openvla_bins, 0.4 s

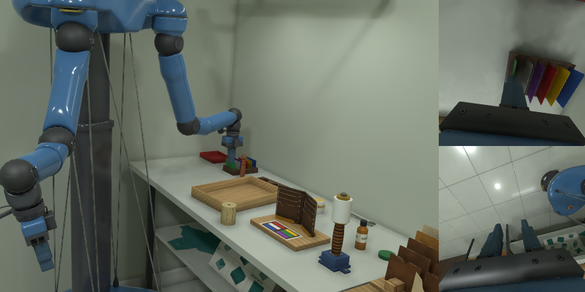R -411 270 1115, 14 92 37, -40 -29 87, 38. L 57 70 2306, -6 97 24, 86 -8 51, 0. Base. Camera 1464, 6 -97 -24

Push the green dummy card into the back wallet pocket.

128 128 128 128 128 128 104 129 97 118 134 129 124 0 128 128 128
